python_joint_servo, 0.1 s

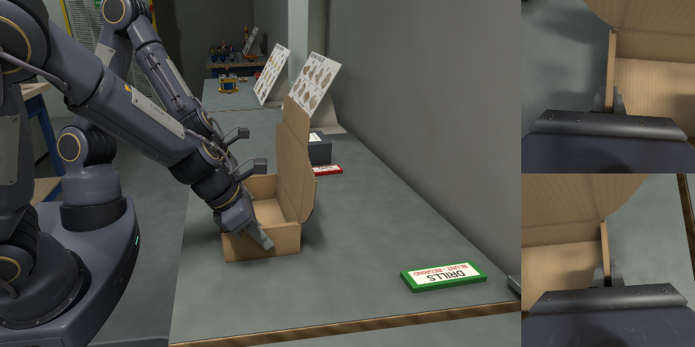R joints -18 26 1 120 -79 26 82, 483 -113 42, 55 3 -84, 5 -100 0, 9. L joints -22 28 -2 124 -83 28 93, 460 116 21, 51 3 -86, 5 -100 0, 10. Torso joints 451. Base. Camera 432 -674 462, 7 90 -43, 99 -10 -3
right.servo_j([-0.310, 0.456, 0.021, 2.100, -1.387, 0.451, 1.425])
right.gripper.move(0.009)
left.servo_j([-0.378, 0.487, -0.029, 2.158, -1.450, 0.489, 1.632])
left.gripper.move(0.010)
torso.move(0.451)
base.move(0.000, 0.000, 0.000)

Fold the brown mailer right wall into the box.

right.servo_j([-0.320, 0.520, -0.019, 2.099, -1.482, 0.427, 1.538])
right.gripper.move(0.008)
left.servo_j([-0.392, 0.509, -0.056, 2.184, -1.579, 0.466, 1.763])
left.gripper.move(0.008)
torso.move(0.448)
